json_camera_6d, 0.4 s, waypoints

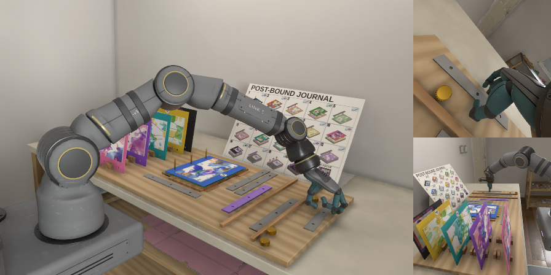R 292 186 862, -5 96 28, 81 20 -56, 20, tips 13 16 91, 14 62 92, 5 37 62. Base. Camera 1254, 5 -96 -28
{"arm": {"position": [0.292, 0.186, 0.862], "rotation": [0.590, -0.196, 0.784, 0.806, 0.199, -0.557], "gripper": 0.020, "thumb": [0.013, 0.016, 0.091], "index": [0.014, 0.062, 0.092], "middle": [0.005, 0.037, 0.062]}, "base": [0.000, 0.000, 0.000]}

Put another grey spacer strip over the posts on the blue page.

{"arm": {"position": [0.292, 0.194, 0.865], "rotation": [0.595, -0.202, 0.778, 0.802, 0.202, -0.562], "gripper": 0.020, "thumb": [0.014, 0.016, 0.090], "index": [0.013, 0.062, 0.092], "middle": [0.005, 0.037, 0.062]}, "base": [0.000, 0.000, 0.000]}
